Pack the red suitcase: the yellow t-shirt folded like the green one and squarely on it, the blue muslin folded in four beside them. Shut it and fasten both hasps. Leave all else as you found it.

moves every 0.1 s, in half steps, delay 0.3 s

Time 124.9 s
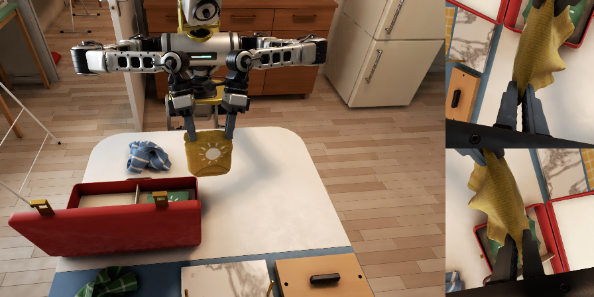C543 R482639409523585453501452413008e402604459 L506639412490586449480548585007e573600478

R450502448488502498500 L450500448488498498500e439502478
R452506446488502500500 L452504446488498500500e441506480
R454508446488502500500 L454506446488498500500
R458510449490502500500 L460510449488498500500
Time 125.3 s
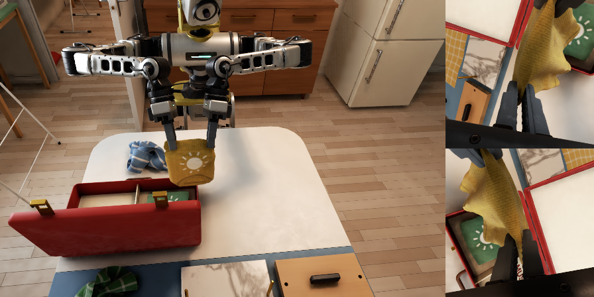C543 R470639398523581446499444417008e395607462 L494639401492581442480555581007e559600472

R464512453490502498500 L466512453488498500500
R473512457490502498500 L474514455490498500500
R479516461490502500500 L479518461490500498500
R485522465490502500500 L485522467490500498500
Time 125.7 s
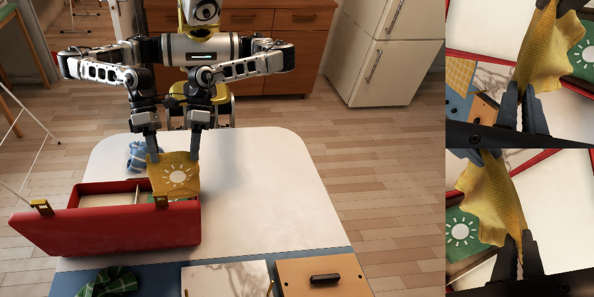C543 R461641388522577440498439421008e391611463 L486641391493577437479561576007e547603468

R491528472492502500500 L491528472492498500500
R493532476492502500500 L495530476492498500500
R496522486 L496520486
hold
